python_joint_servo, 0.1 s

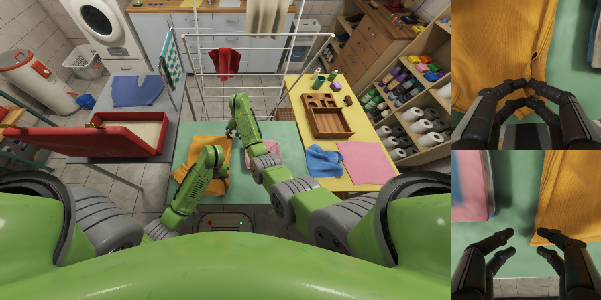R joints -15 30 7 63 136 125 62, 583 -60 871, 0 0 -100, 0 100 0, 37, tips 19 -26 147, 18 26 146, -18 26 147, -18 -26 147. L joints -32 -33 46 97 133 131 -105, 339 31 887, 8 -7 -99, -1 -100 7, 0, tips 19 9 144, 18 -6 143, -18 -6 143, -18 4 143. Torso joints 778. Base. Head 0 62. Camera 98 0 1605, 47 0 -88, 0 -100 0
right.servo_j([-0.266, 0.518, 0.129, 1.101, 2.382, 2.177, 1.078])
right.gripper.move(0.037)
right.move_thumb(0.019, -0.026, 0.147)
right.move_index(0.018, 0.026, 0.146)
right.move_middle(-0.018, 0.026, 0.147)
right.move_ring(-0.018, -0.026, 0.147)
left.servo_j([-0.564, -0.577, 0.808, 1.687, 2.325, 2.284, -1.840])
left.gripper.move(0.000)
left.move_thumb(0.019, 0.009, 0.144)
left.move_index(0.018, -0.006, 0.143)
left.move_middle(-0.018, -0.006, 0.143)
left.move_ring(-0.018, 0.004, 0.143)
torso.move(0.778)
base.move(0.000, 0.000, 0.000)
head.move(0.001, 1.083)

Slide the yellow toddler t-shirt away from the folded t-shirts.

right.servo_j([-0.268, 0.526, 0.116, 1.091, 2.406, 2.150, 1.097])
right.move_thumb(0.019, -0.027, 0.147)
right.move_index(0.018, 0.027, 0.146)
right.move_middle(-0.018, 0.027, 0.147)
right.move_ring(-0.018, -0.027, 0.147)
left.move_thumb(0.019, -0.012, 0.132)
left.move_index(0.018, 0.021, 0.127)
left.move_middle(-0.018, 0.020, 0.126)
left.move_ring(-0.018, -0.022, 0.127)
